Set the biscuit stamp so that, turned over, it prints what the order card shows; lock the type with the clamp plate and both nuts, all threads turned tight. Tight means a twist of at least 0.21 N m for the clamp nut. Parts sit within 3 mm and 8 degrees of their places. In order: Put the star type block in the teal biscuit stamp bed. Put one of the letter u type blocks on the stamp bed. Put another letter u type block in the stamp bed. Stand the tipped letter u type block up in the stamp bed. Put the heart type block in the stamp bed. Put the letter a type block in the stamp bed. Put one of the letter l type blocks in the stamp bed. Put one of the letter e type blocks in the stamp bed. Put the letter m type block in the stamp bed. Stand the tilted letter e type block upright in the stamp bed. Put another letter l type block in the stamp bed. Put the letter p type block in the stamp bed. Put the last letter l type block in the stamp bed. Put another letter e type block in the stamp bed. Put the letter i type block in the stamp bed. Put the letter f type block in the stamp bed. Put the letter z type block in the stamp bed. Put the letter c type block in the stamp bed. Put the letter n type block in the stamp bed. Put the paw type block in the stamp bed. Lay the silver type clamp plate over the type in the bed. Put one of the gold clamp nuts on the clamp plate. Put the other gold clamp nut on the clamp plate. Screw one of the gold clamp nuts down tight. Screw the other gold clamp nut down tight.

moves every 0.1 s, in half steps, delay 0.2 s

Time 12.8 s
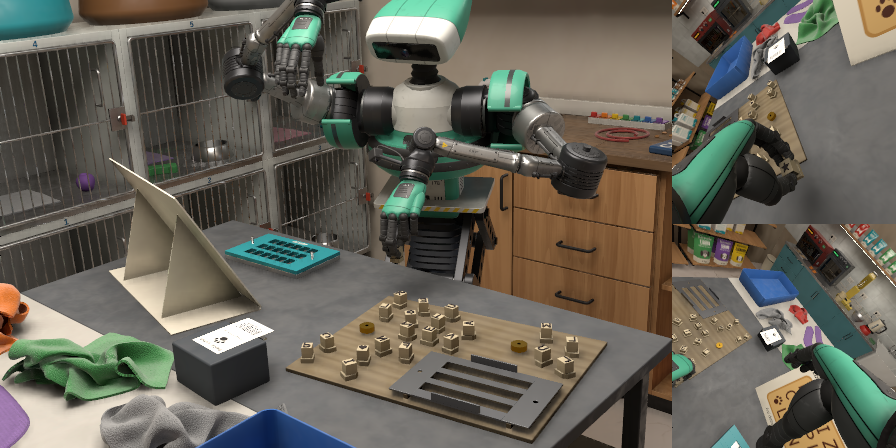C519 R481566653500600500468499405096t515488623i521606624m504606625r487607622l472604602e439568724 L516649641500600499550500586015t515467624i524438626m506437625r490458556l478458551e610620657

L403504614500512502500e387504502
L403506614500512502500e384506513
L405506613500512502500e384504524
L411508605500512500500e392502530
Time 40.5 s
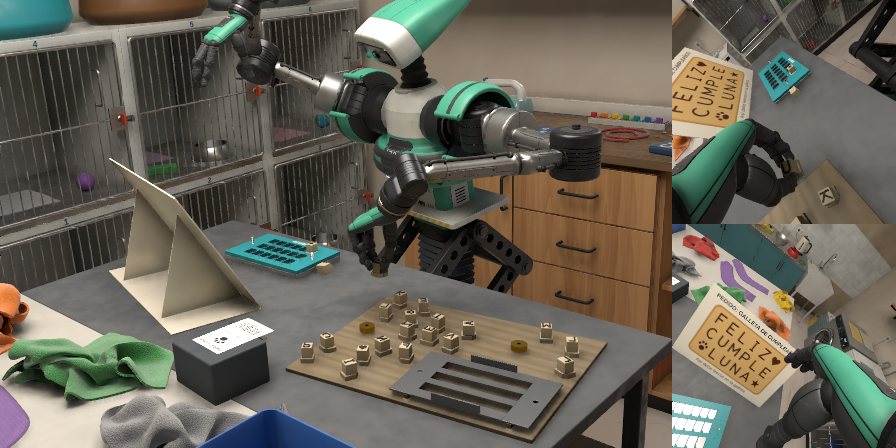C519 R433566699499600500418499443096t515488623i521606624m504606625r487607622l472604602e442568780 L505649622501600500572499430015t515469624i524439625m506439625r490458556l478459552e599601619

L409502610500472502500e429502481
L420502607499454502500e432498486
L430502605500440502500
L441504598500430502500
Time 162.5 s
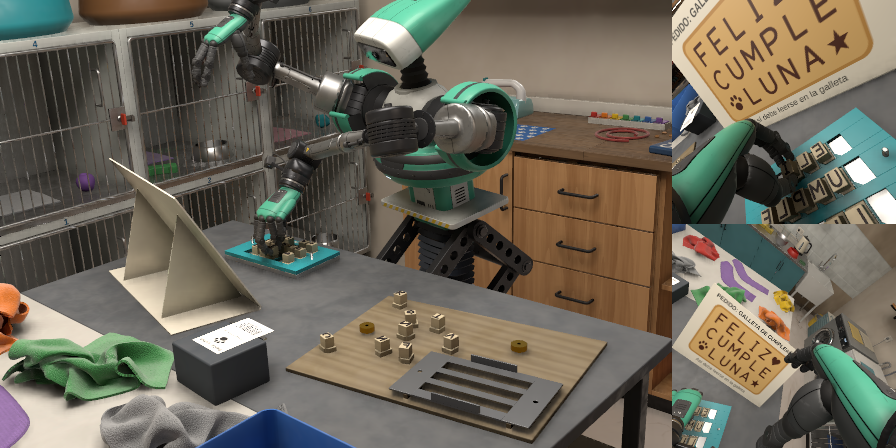C519 R433566699499600500418499443096t515488623i521606624m504606625r487607622l472604602e442568780 L452661681498600499566502575015t515469624i524439625m507439625r490457556l478458551e520589636

hold
L500498500
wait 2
L500498500
hold
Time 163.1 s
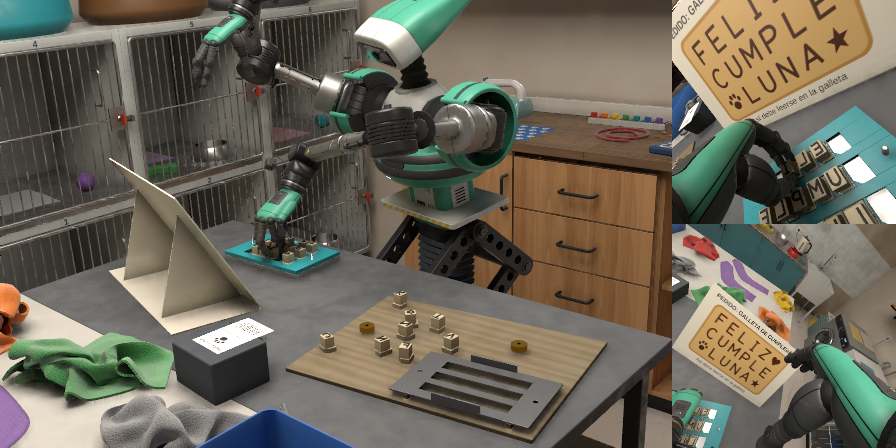C519 R433566699499600500418499443096t515488623i521606624m504606625r487607622l472604602e442568780 L452662681498600499566502575015t515469624i524439625m507439625r490457556l478458551e520589636

L500498500
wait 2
L500502500t501492498i499504499m500504499
L500504500t500501500i500501500m500501500
Li500499500m500499500
L500500502500502500500t500501500i500498500m500498500
Lt500501500i500497500m500497500
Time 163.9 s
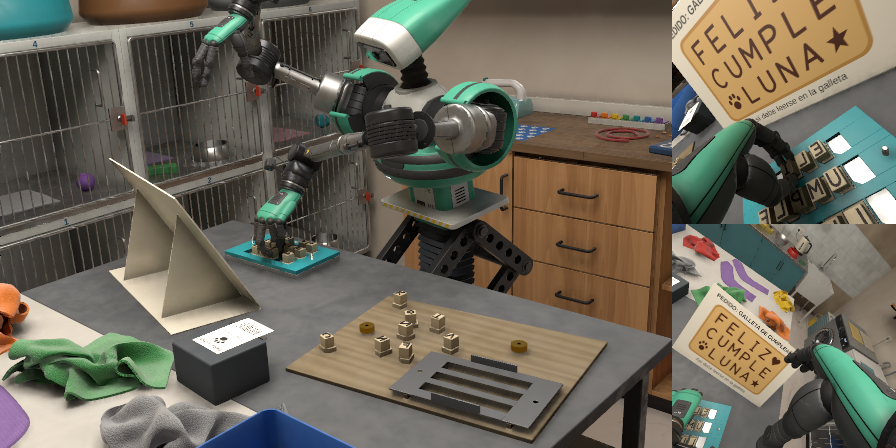C519 R433566699499600500418499443096t515488623i521606624m504606625r487607622l472604602e442568780 L452662681498600499566502575018t515471624i524438626m507438625r490457556l478458551e520589636

L502494500500500500500t500502500i500497500m500497500
L502482500t500503500
L501466498500498500500
L509450485498498500500t500504500i500496500m500496500r500500503l500501503e518468491
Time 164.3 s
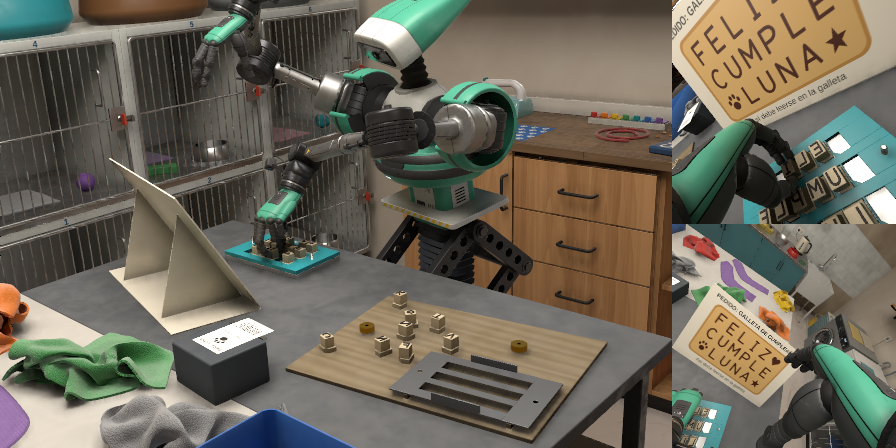C519 R433566699499600500418499443096t515488623i521606624m504606625r487607622l472604602e442568780 L452661681498600499566502575023t515472624i524435626m507435625r490457556l478458551e521588635

L519442468498496500500r500501504
L534454440498494499500t500502500r500502507l501502506
L548476413499494496500r500501504l500501503
L560490389499492494500m499499500r500500504l500500503e594492441
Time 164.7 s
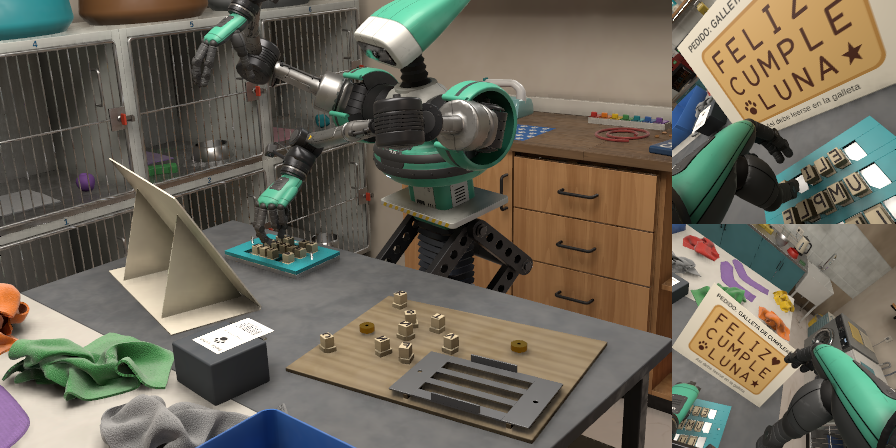C519 R433566699499600500418499443096t515488623i521606624m504606625r487607622l472604602e442568780 L456651675498600498564503577030t515476624i524431626m507431625r490459560l478459554e527583631

L570494377497490495500r500500502l500500502e609494443
L572496372497488495500e617500449
L572494370497488495500r500500502e621508458
L574500371496490493500l500500501e620518467
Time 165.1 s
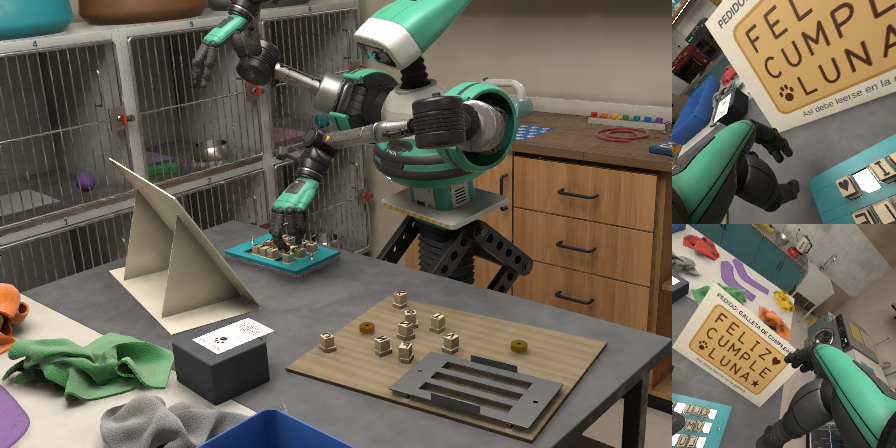C519 R433565699499600500418499443096t515488623i521606624m504606625r487607622l472604602e442568780 L469649651501600496559502581031t515476624i524431626m506430625r490459564l478460558e548582620

L572498370496490493500r500500502e619522482
L572500370497488495500r500501501e613524491
L572502370497488495500l501501501e607528497
L572504370497488495500e596530504
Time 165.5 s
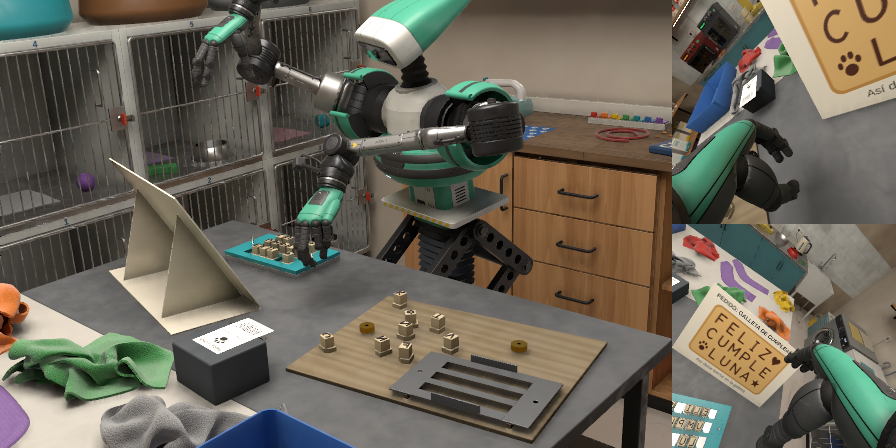C519 R433566699499600500418499443096t515488623i521606624m504606625r487607622l472604602e442568780 L484649624505600495553502585031t515476624i524431626m506430625r490459566l478460559e572586615

L572504370496490493500e585528509
L572504370497490495500e574526514
L572504370497488495500e564524515
L572508370497488495500e549522514
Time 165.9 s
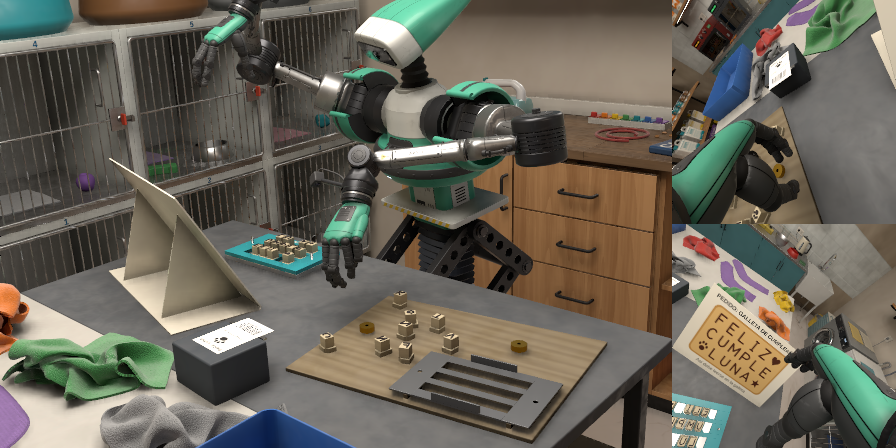C519 R433566699499600500418499443096t515488623i521606624m504606625r487607622l472604602e442568780 L498650598510599494547501588031t515476624i524431626m506430625r490460566l479461560e591592616

L570510372499490494500e536518511
L566512380499490494500
L559512394497490495500
L545514418497492497500
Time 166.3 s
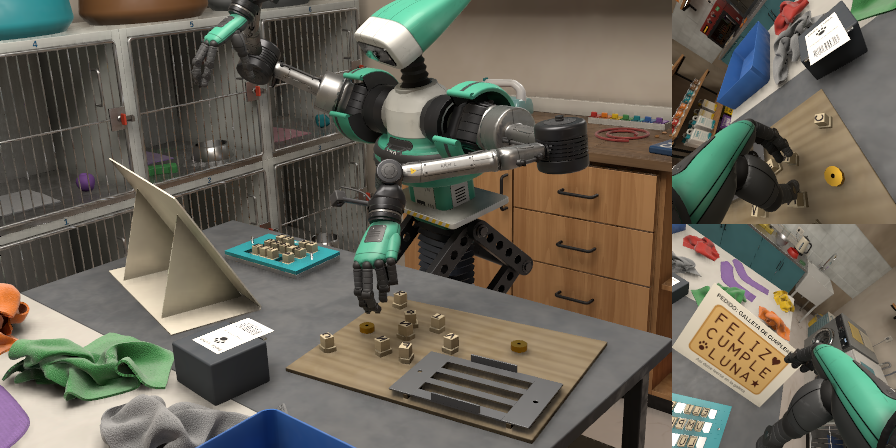C519 R433566699499600500418499443096t515488623i521606624m504606625r487607622l472604602e442568780 L513652572514599494540500592031t515476624i524431626m506430625r490460566l479461560e599596619

L531514443
L515510471498498499500
hold
hold
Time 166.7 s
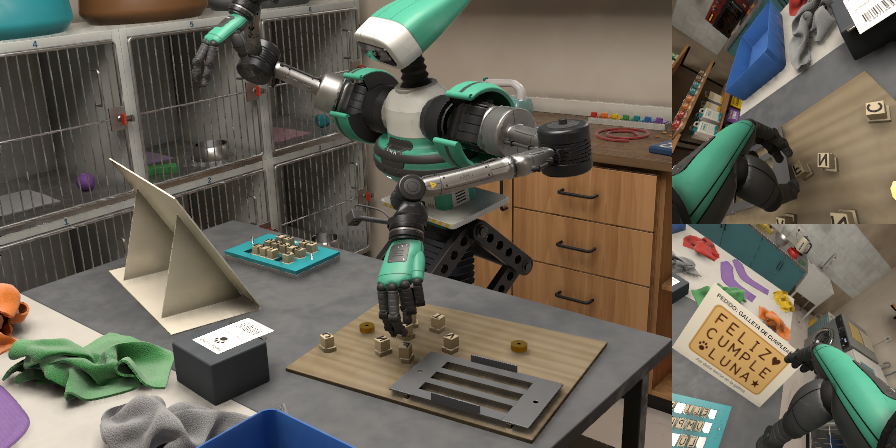C519 R433566699499600500418499443096t515488623i521606624m504606625r487607622l472604602e442568780 L520655559516598494537500593031t515476624i524431626m506430625r490460566l479461560e599597619

hold
hold
hold
hold
L498500500
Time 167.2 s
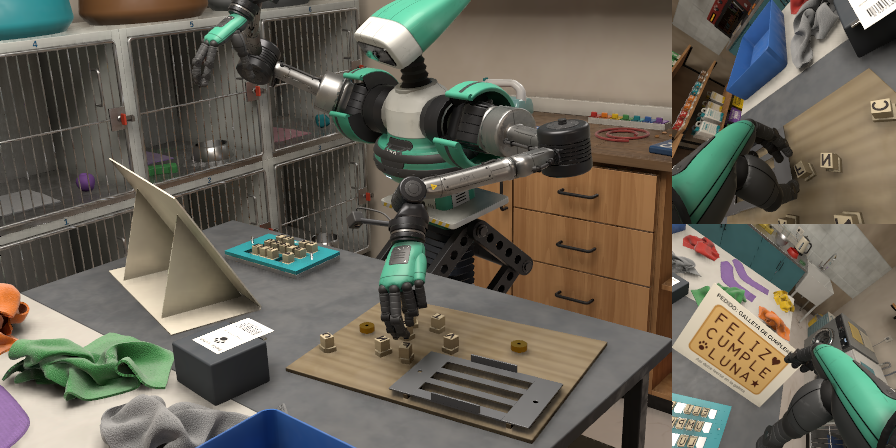C519 R433566699499600500418499443096t515488623i521606624m504606625r487607622l472604602e442568780 L520655559517598493536500593031t515476624i524431626m506430625r490460566l479461560e599597619

hold
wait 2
L501520498500502500500
L502540493t500499500i500501500m500502500
L503548495502502500500t500496499i499503499m500502499
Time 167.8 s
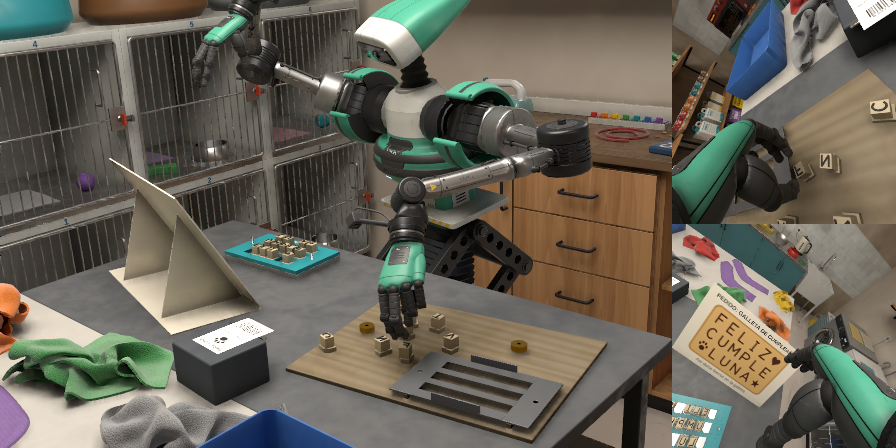C519 R433566699499600500418499443096t515488623i521606624m504606625r487607622l472604602e442568780 L520655559516598493537500593031t515476624i524431626m506430625r490460566l479461560e599597619

L500536498t500499500i500503500m500502500
L498520500t500494500i500506500m500507500
Lt500491500i500504500m500510500
Lt500491501i500506500m500505500
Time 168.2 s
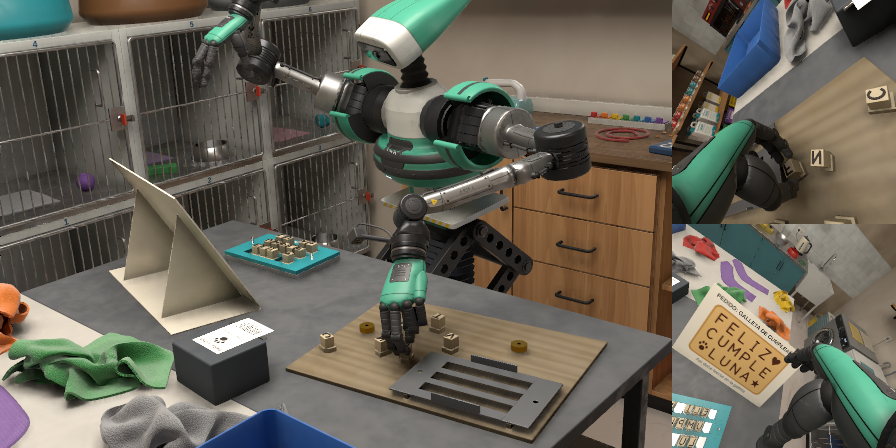C519 R433566699499600500418499443096t515488623i521606624m504606625r487607622l472604602e442568780 L520664559517598494538499593026t515474624i524433625m506432625r490460566l479461560e598598618

Lt500502500m500502500
Lt500496498i499504499m500503498r500500499l500500499
Lt501489496i499506498m500506497r500500497l500500497
Lt502483494i499506497m500507496
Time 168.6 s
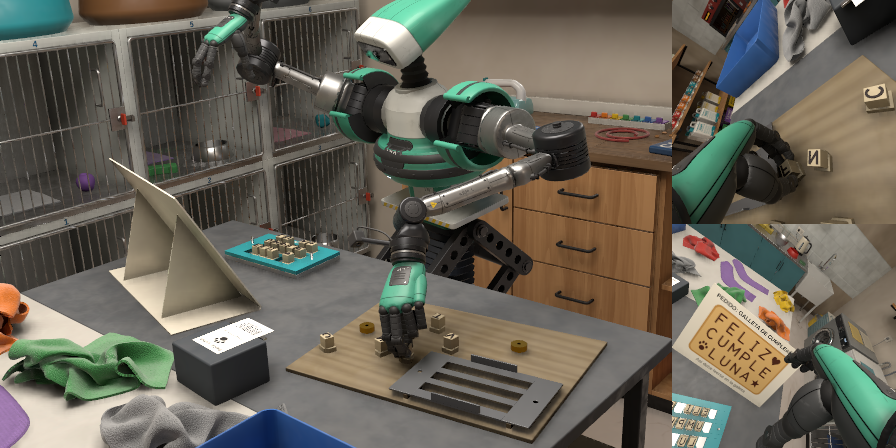C519 R433566699499600500418499443096t515488623i521606624m504606625r487607622l472604602e442568780 L520664559517598494538500593018t515471625i524438626m506438626r490460566l479461560e598598618

L502496500t502484495m500506497r500500497l501500497
L502484500t502483495i499508497m500508497r500500497l501499498
L499468502500502500500t501485496l501499498
L490442517500512500500r500500497l500500498
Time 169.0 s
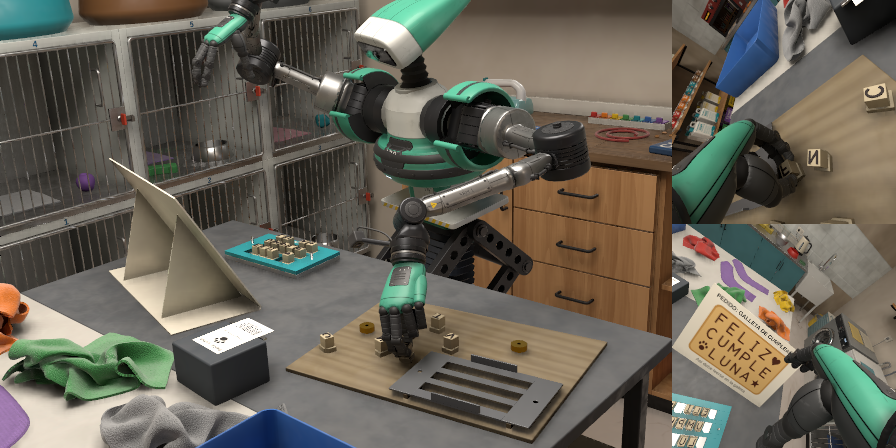C519 R433566699499600500418499443096t515488623i521606624m504606625r487607622l472604602e442568780 L520664559517598494538500593015t515469624i524438625m506439625r491460563l479461557e598598618

L480426536500526500500i498508498l500500498
L465440563498544500500t502484495m499508497r499500497l500500498
L450468587500562500500
L436488612500580500500r500499498l500499498
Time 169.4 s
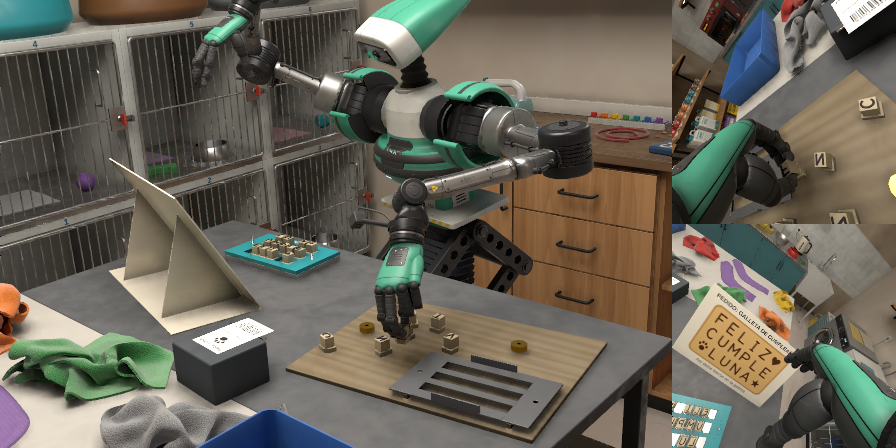C519 R433566699499600500418499443096t515488623i521606624m504606625r487607622l472604602e442568780 L517652563516598492548500587015t515469624i524439625m507439625r491460559l479460554e602598620

L427492624500592500500
L422494631500598500500
L423496633502598501500r499499499l500499499e481488490
Re502496501 L423498633502598501500e465478484
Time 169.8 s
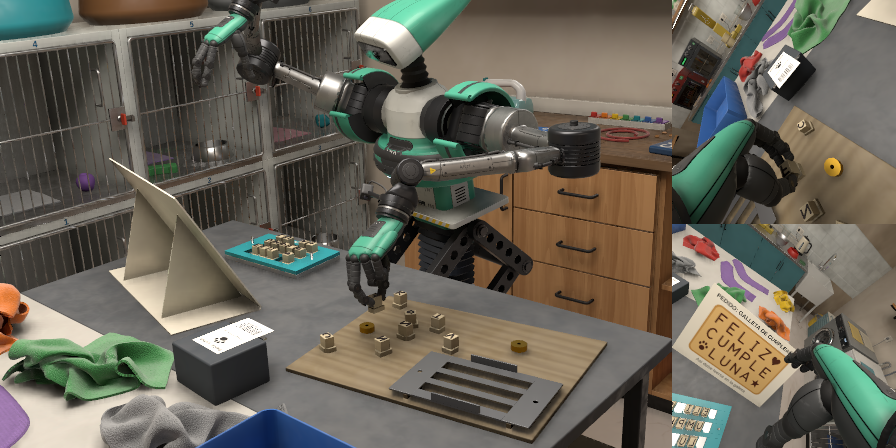C519 R433566699499600500418499443096t515488623i521606624m504606625r487607622l472604602e442568780 L504649585509598484588500548015t515469624i523438625m506439625r491459557l479459551e604598621

L421498634502598501500
L422500631500598500500r500498499
L420500630502598500500
L420502630502598500500
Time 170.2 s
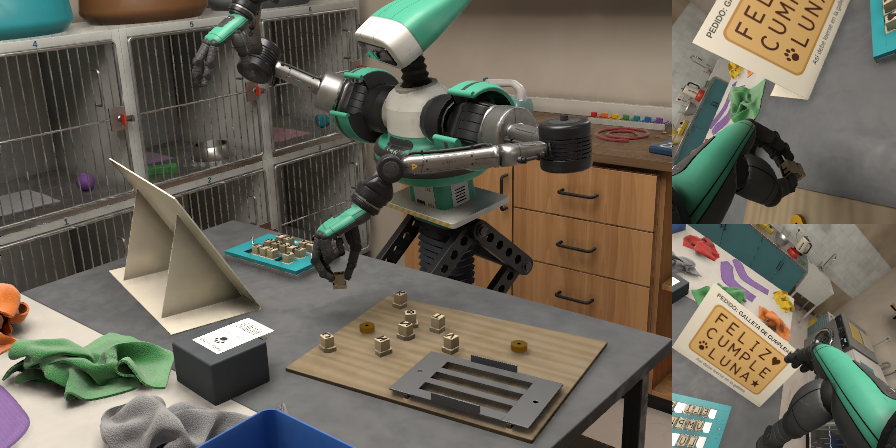C519 R433566699499600500418499443096t515488623i521606624m504606625r487607622l472604602e443567781 L488649612497598482598500482015t515469624i523438625m506439625r490459556l478458551e594593617

L420502632502598501500e374478485
L420504632502598501500
L420504630502598501500
L418506631502598500500e337510525
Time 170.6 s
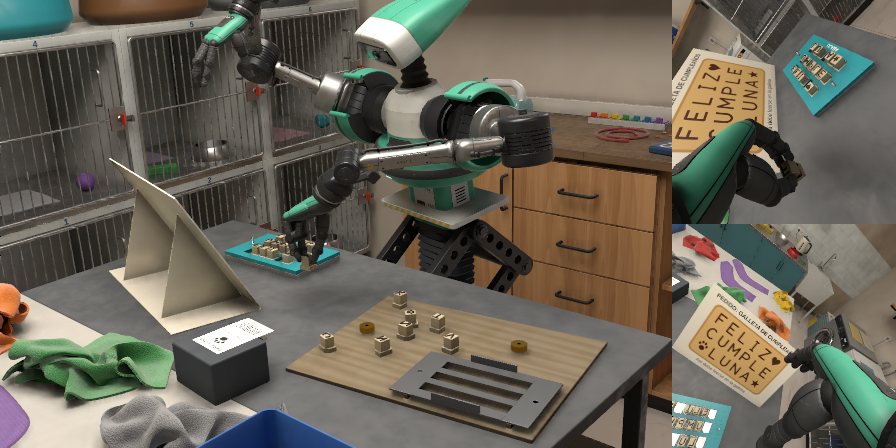C519 R433565699499600500418499443096t515488623i521606624m504606625r487607622l472604602e443567781 L472649638487598488565499424015t515469624i523438625m506439625r490457556l478458551e570589614

L420506630500596500500e330514546
L420506630500596502500e328522569
L421510628500596502500e332530595
L423508619500590502500e345524620
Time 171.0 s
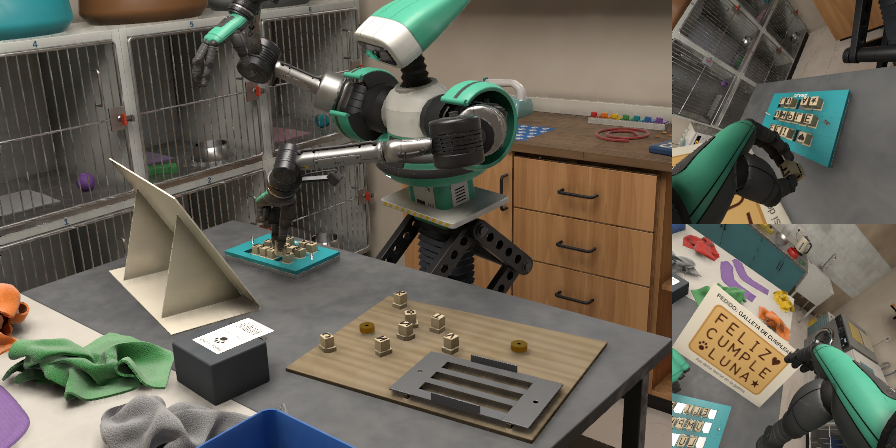C519 R433566699499600500418499443096t515488623i521606624m504606625r487607622l472604602e443568780 L456650664483599499504500400015t515469624i523438625m506439625r490457556l478458551e537593623

L433512608500580502500e366522636
L450514585500560502500
L465514558499542502500
L482510527498522500500
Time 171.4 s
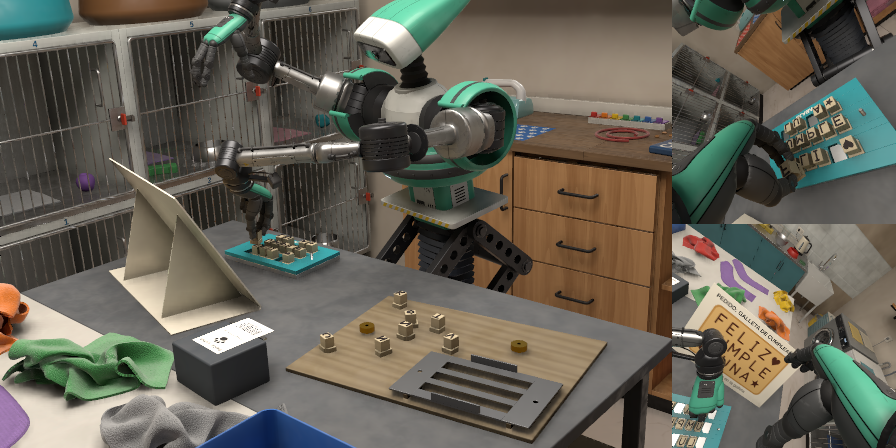C519 R433566699499600500418499443096t515488623i521606624m504606625r487607622l472604602e443567781 L441652688486598510446501416015t515469624i523438625m506439625r490457556l478458551e510597648

L494504508
hold
hold
hold
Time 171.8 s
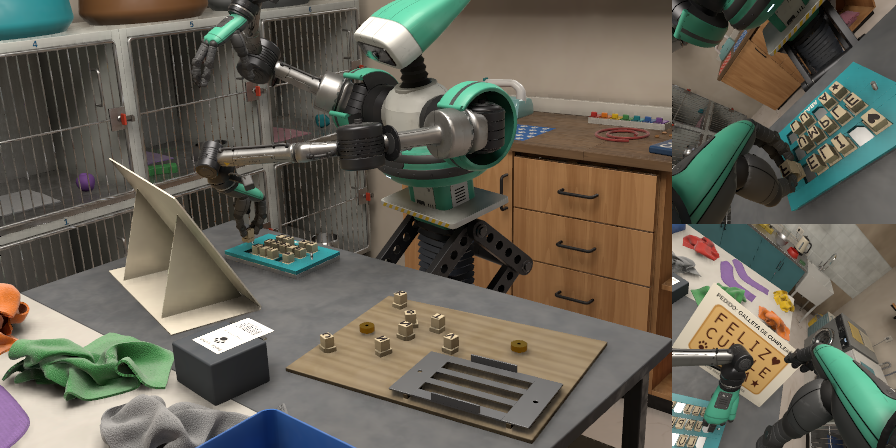C519 R433566699499600500418499443096t515488623i521606624m504606625r487607622l472604602e443567781 L438654693487598512435501424015t515469624i523438625m506439625r490457556l478458551e505599656

hold
L502512501502502501500e501518496
L502524500506506500500e500532502
L502530500e499532504
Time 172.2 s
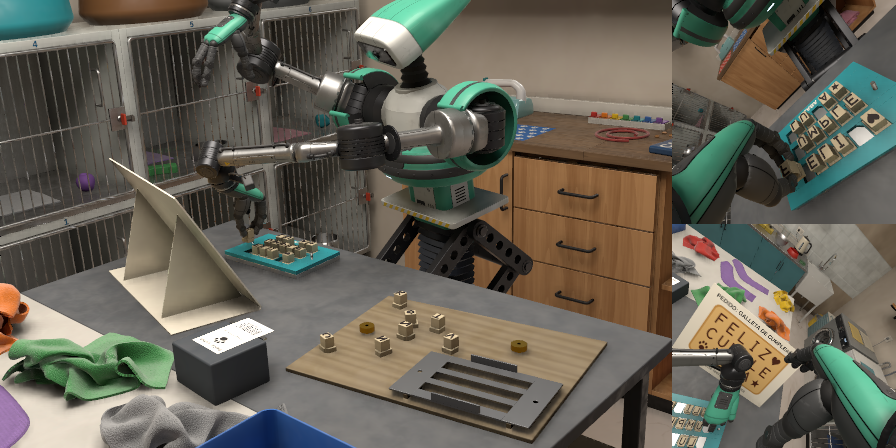C519 R433566699499600500418499443096t515488623i521606624m504606625r487607622l472604602e443567781 L438655693487598512435500424015t515469624i523438625m506439625r490457556l478458551e506600655

L500526500
L500522500
L500516500
L500508500
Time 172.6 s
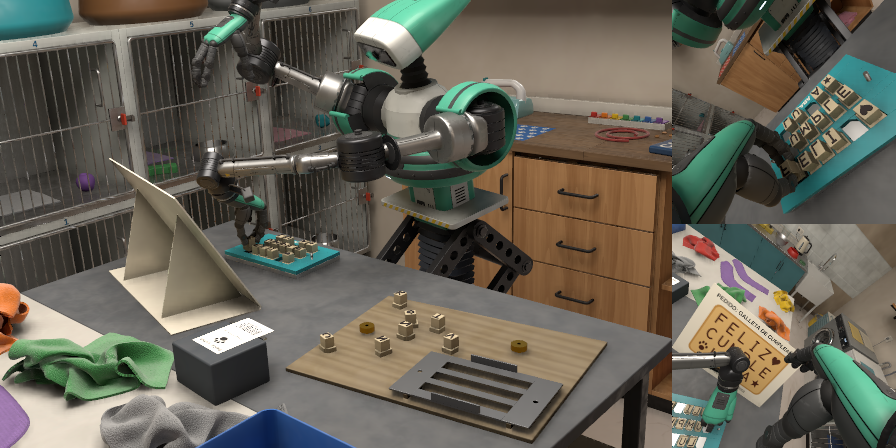C519 R433566699499600500418499443096t515488623i521606624m504606625r487607622l472604602e443567781 L438660693487598515433502426015t515469624i523438625m506439625r490457556l478458551e505605656

hold
hold
hold
L500502500t500492498i500504499m500504499
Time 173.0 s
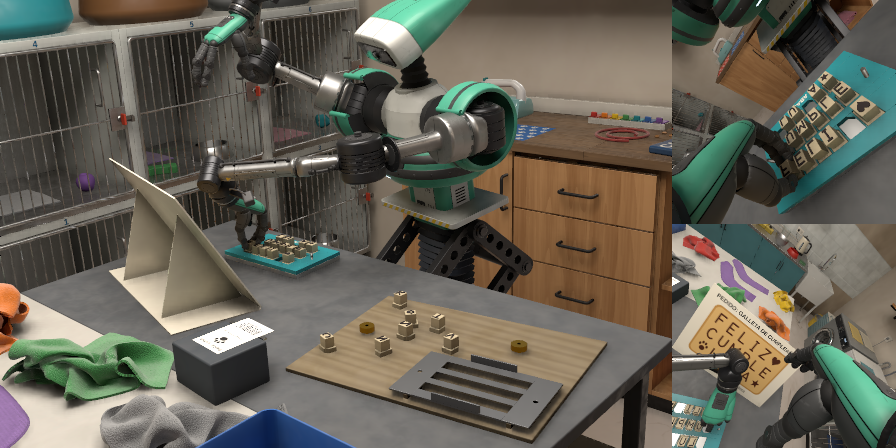C519 R433566699499600500418499443096t515488623i521606624m504606625r487607622l472604602e443567781 L438661693487598515433502426015t515469624i523438625m506439625r490457556l478458551e505605656

L500504500t499500500i500501500m500501500
L500504500500502502500t500501500i500499500m500499500
Lt500501500i500498500m500498500
Lt500502500i500497500
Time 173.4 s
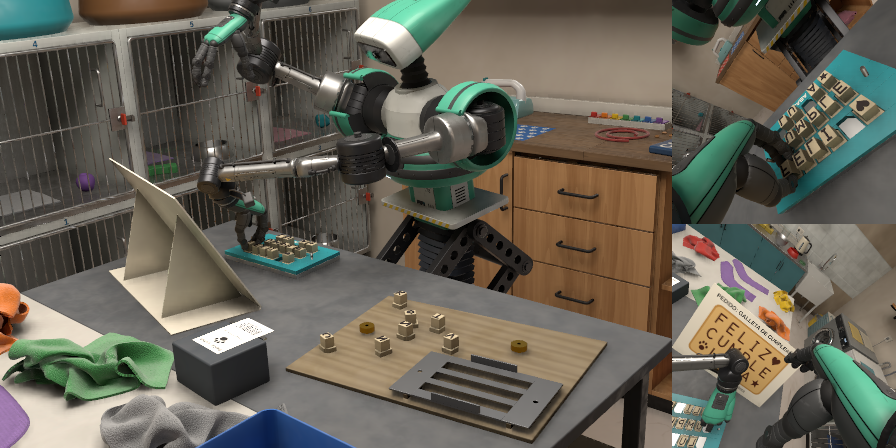C519 R433566699499600500418499443096t515488623i521606624m504606625r487607622l472604602e443567781 L438662693487598515433502426018t515471624i524438626m507438626r490457556l478458551e505606657

L500496500500498500500t500502500i500497500m500497500
L502482500t500502500
L504466499m500497500r500501501l500501501
L513448486500494498500t500503500i500496500m500495500r500501502
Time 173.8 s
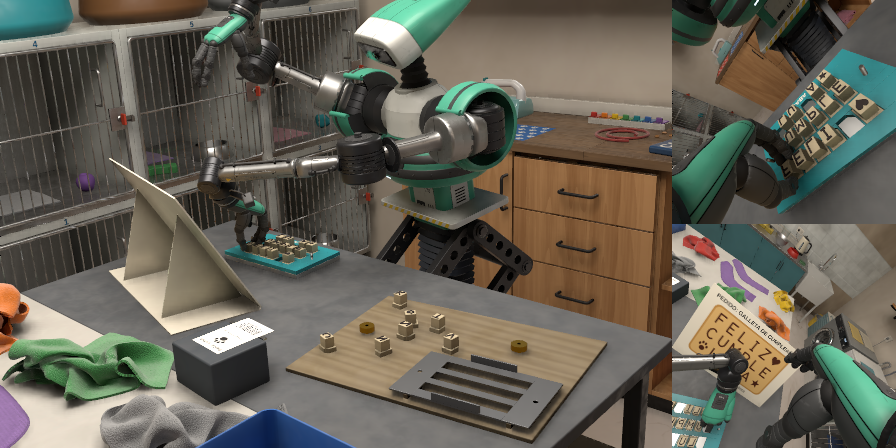C519 R433566699499600500418499443096t515488623i521606624m504606625r487607622l472604602e443567781 L438661693487598515433502426023t515472624i524434626m507435626r490457556l478458551e505605656

L523440469500488498500t500503500r500502506l500501504
L543454442498478499500r500501504l500501503e554472414
L562476420497470497500l501501506e578480395
L579490397499460494500r500500502e603488387
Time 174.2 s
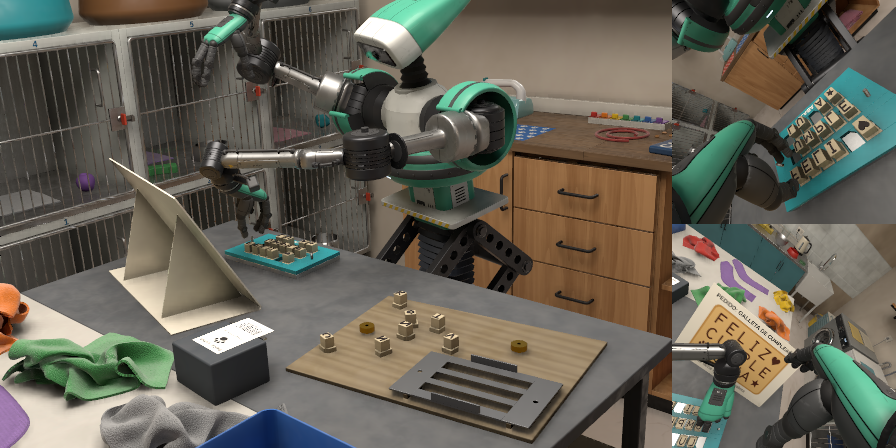C519 R433566699499600500418499443096t515488623i521606624m504606625r487607622l472604602e443567781 L442651687486598513439502421030t515475624i524431626m507430626r490459560l478460554e511601646

L586494385499456494500l501501504e619494393
L590494378499452494500r500500502l500500502e631492406
L593498379499452494500r500500502e633496424
L590496378499452494500r500500502l500500501e632496443
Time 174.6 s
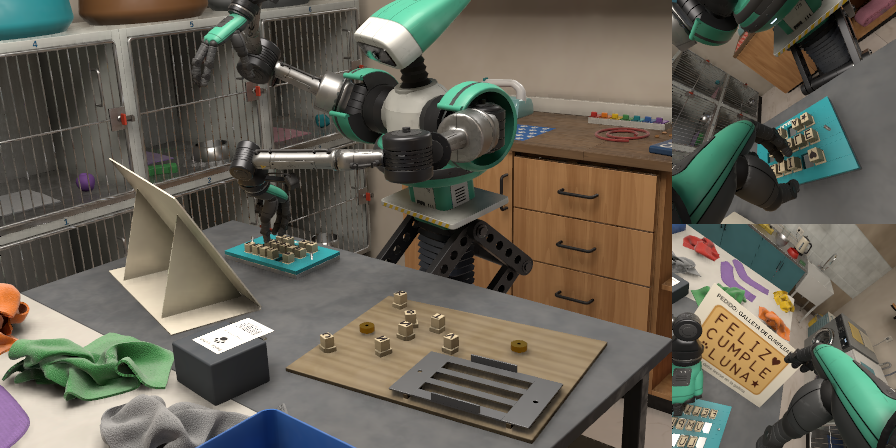C519 R433566699499600500418499443096t515488623i521606624m504606625r487607622l472604602e443568780 L459650665486599507465502406030t515476624i524430626m507430626r490459563l479461559e534599624

L590502378498454492500r500500502e626498459
L590502378500454492500r500500502e621498473
L590502378500454492500e616502485
L588502378500452494500e610502494
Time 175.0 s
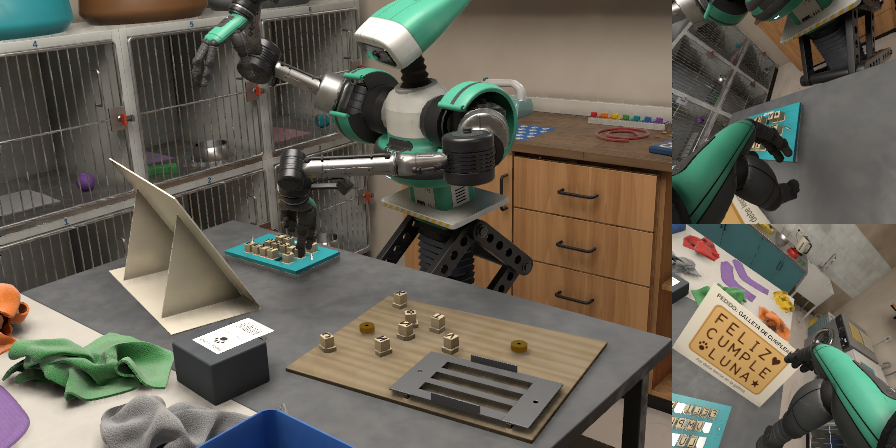C519 R433566699499600500418499443096t515488623i521606624m504606625r487607622l472604602e443568781 L478650640489599502498501400031t515476624i524430626m507430626r490459565l478461560e561598614

L588504378500452494500e602502503
L590508378500452492500e586504507
L590506376500454492500e580504513
L588510376500454494500e563504513
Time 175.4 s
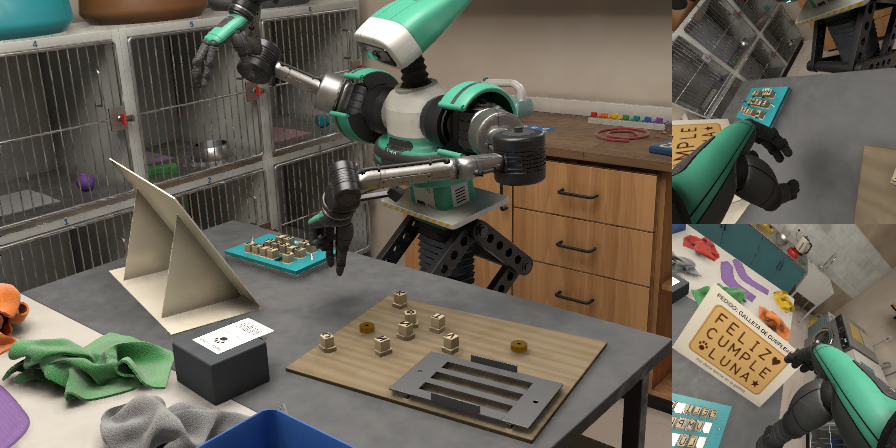C519 R433566699499600500418499443096t515488623i521606624m504606625r487607622l472604602e443567781 L496650615493600499531502405031t515476624i524430626m507430626r490459566l478461560e582598614

L586510379500454494500
L583512388502456493500
L574514401503462495500
L557516423501472496500
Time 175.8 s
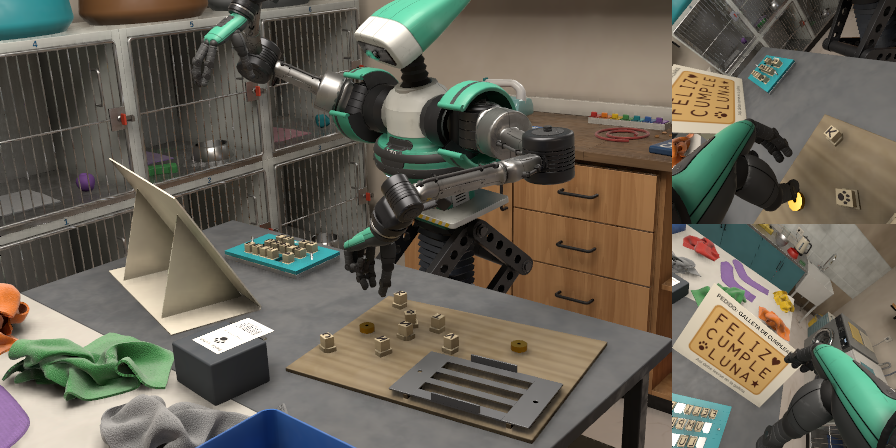C519 R433566699499600500418499443096t515488623i521606624m504606625r487607622l472604602e443567781 L513653591498600499559501420031t515476624i524430626m507430626r490459566l478461560e593599617

L538516447500480498500
L520510472500490498500
hold
hold
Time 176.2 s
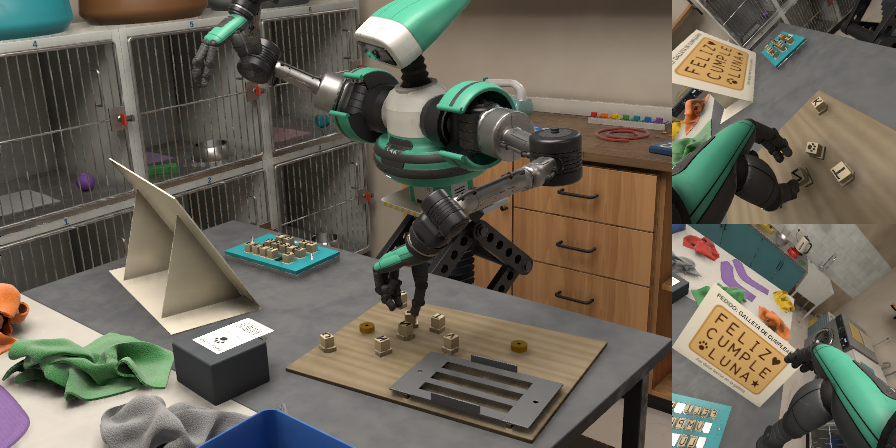C519 R433566699499600500418499443096t515488623i521606624m504606625r487607622l472604602e443567781 L523656579500600500571500430031t515476624i524430626m507430626r490459566l478461560e595600617

hold
L492518502
L490538502i500501500m500501500
L492544502t501495499i500503499m500503499r500500499l500500499
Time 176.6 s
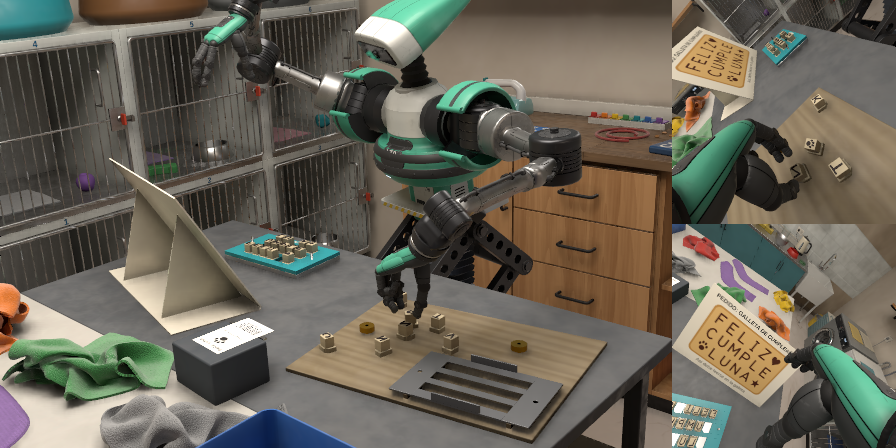C519 R433566699499600500418499443096t515488623i521606624m504606625r487607622l472604602e443567781 L522657579500600500571500430031t515476624i524430626m507430626r490459566l478461560e594601617

L498536500t500498500i500503500m500503500r500501500l501500500
L500520500t500493500i500507500m500508500
Lt500499500i500502500m499500500r500500501
Lt501494499i500503499m500503499r500500499l500500499
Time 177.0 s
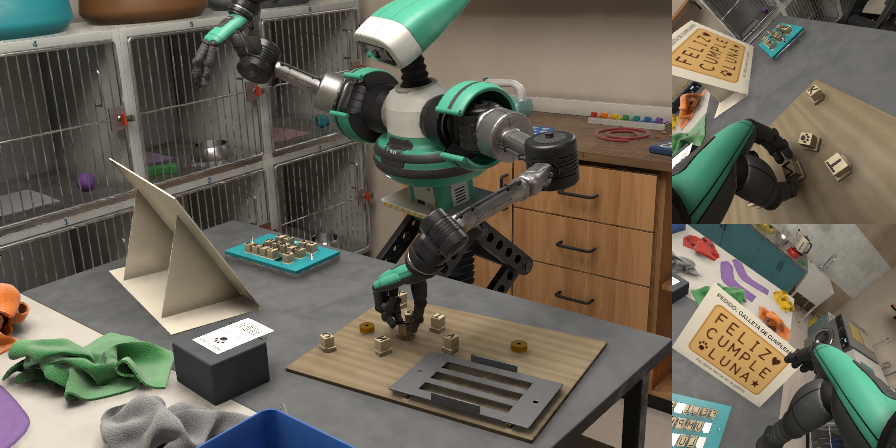C519 R433566699499600500418499443096t515488623i521606624m504606625r487607622l472604602e443567781 L521664579500600500571500430023t515472624i524434625m507434625r490460566l479461559e593602617

Lt500500501i500502500m500503500r500500501l499500500
Lt500498500i500504500
Lt500503500m500499500r500500501l500500501
Lt500498500i500501500m500501500
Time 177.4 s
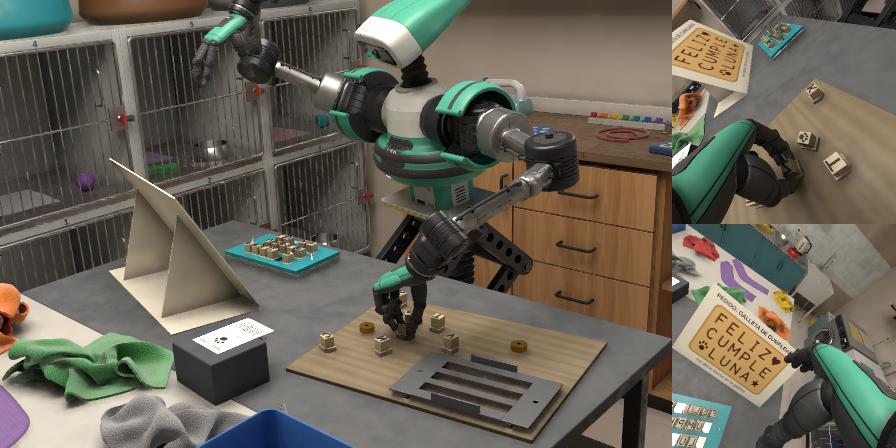C519 R433566699499600500418499443096t515488623i521606624m504606625r487607622l472604602e443567781 L521664579500600500571500430018t515470625i524437625m506437626r490460566l478461559e593602617

Lt501490498i499502499m500504498r500500498l501500499
Lt502483495i499504498m499508497r500500497l501500497
L500498500t502482494i499507497m499509496r500500497
L500484500t501484495i499508498r500500497l501500497
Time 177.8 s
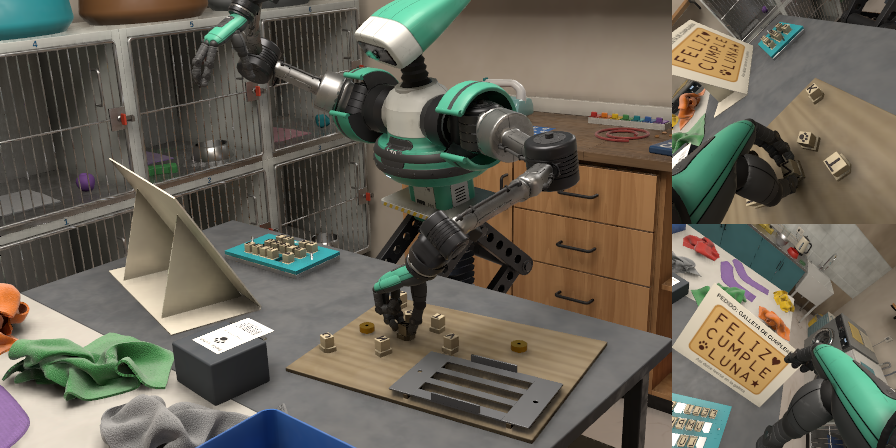C519 R433566699499600500418499443096t515488623i521606624m504606625r487607622l472604602e443567781 L521664579500600500571500430016t515469624i524438625m506438625r490460565l479461559e593602617

L499466502r500500497
L491440515500494500500r500500497l501500498
L479426532500486500500r500500497l500500498
L465440557500474500500
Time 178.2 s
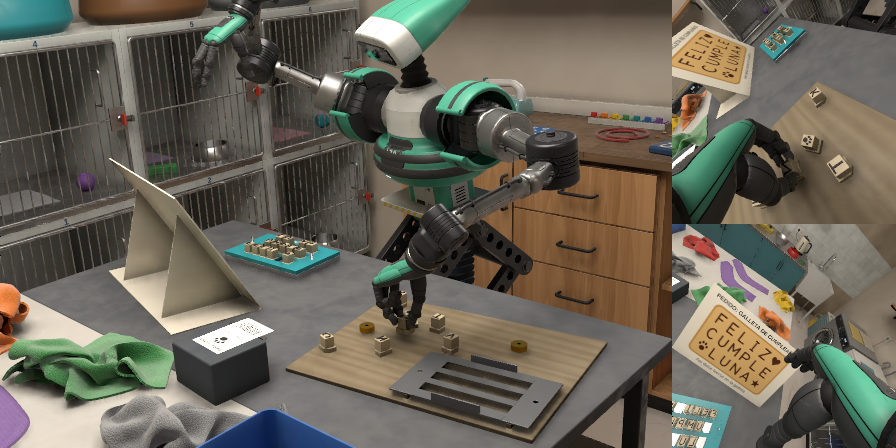C519 R433566699499600500418499443096t515488623i521606624m504606625r487607622l472604602e443567781 L520658580500600500572500431015t515468624i524438625m506438625r490460561l480461555e594601617

L450468579500462500500r500500497l500500498
L437488601500452500500
L426492614500446500500
L421494619500444500500r499499499l500499499
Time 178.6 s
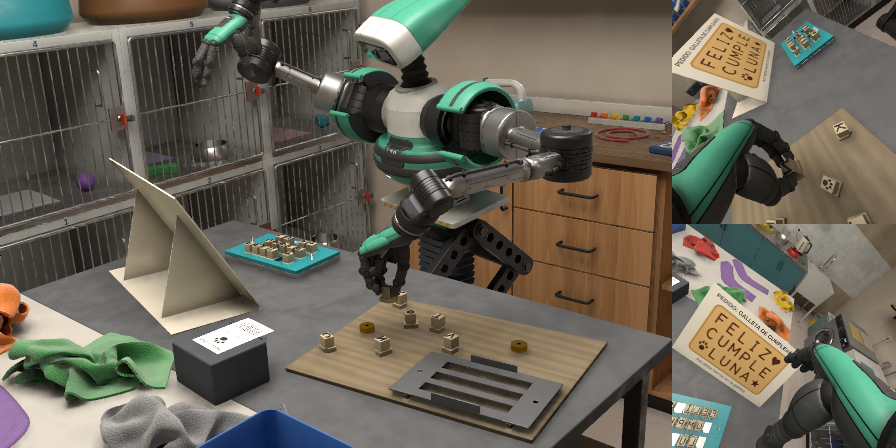C519 R433566699499600500418499443096t515488623i521606624m504606625r487607622l472604602e443567781 L513650592500600499584499446015t515468624i524438625m506438625r491460559l479461553e600600619

L421496619500442502500
L422498621502442501500
L422500621502442501500m500508497r500499499l500499499e453494477
L421502619500442502500e424486470
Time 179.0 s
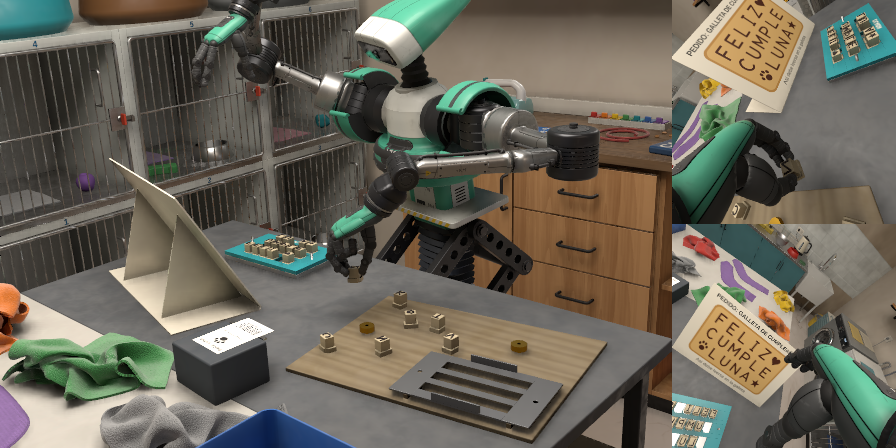C519 R433566699499600500418499443096t515488623i521606624m504606625r487607622l472604602e443567781 L496649618501600499599499487015t515468624i524438625m506438625r490460557l479460552e602600620

L423502617500442502500
L423504619500440502500r500498499l500499499
L421504619500440502500
L421506617500440502500e309488506
